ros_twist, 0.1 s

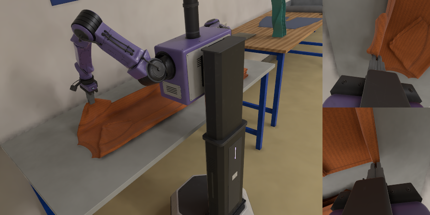R 484 -163 896, 26 0 -97, 97 -1 26, 5. L 491 347 964, 21 0 -98, -98 0 -21, 4. Base. Camera -671 837 1557, 67 -55 -50, -69 -71 -13

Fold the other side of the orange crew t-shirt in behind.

right_twist: {linear: {x: 0.057, y: -0.002, z: 0.002}, angular: {x: 0.00, y: 0.00, z: 0.00}}
right_gripper: {position: 0.007}
left_twist: {linear: {x: 0.058, y: 0.001, z: -0.003}, angular: {x: 0.00, y: 0.00, z: 0.00}}
left_gripper: {position: 0.006}
cmd_vel: {linear: {x: -0.056, y: 0.000}, angular: {z: 0.00}}
